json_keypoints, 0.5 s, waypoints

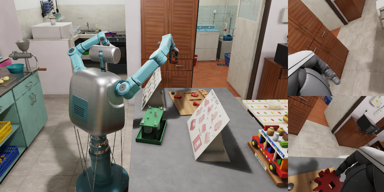R 657 -223 344, 1 1 -100, 100 -10 1, 31, tips 15 15 124, 15 78 125, 7 44 63. L 487 332 317, 0 0 -100, -100 0 0, 15, tips 15 -25 124, 15 -68 125, 6 -44 74. Base. Camera -889 -1259 854, 68 60 -41, 66 -75 -1
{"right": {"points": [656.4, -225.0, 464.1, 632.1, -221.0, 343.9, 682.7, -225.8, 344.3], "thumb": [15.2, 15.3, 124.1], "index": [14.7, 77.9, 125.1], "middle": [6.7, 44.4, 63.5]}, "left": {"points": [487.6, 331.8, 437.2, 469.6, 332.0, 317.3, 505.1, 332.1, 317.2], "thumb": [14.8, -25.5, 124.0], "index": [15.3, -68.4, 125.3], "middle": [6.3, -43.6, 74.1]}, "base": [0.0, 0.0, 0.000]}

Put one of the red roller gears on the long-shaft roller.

{"right": {"points": [657.5, -224.0, 464.1, 640.7, -220.9, 344.0, 676.2, -224.2, 344.2], "thumb": [15.3, 28.3, 122.2], "index": [16.0, 64.9, 123.1], "middle": [6.7, 44.4, 63.4]}, "left": {"points": [488.8, 332.6, 436.4, 470.7, 332.8, 316.5, 506.2, 332.8, 316.4], "thumb": [14.4, -25.3, 124.0], "index": [15.4, -67.8, 125.0], "middle": [6.0, -43.6, 74.6]}, "base": [35.1, 50.1, -0.199]}
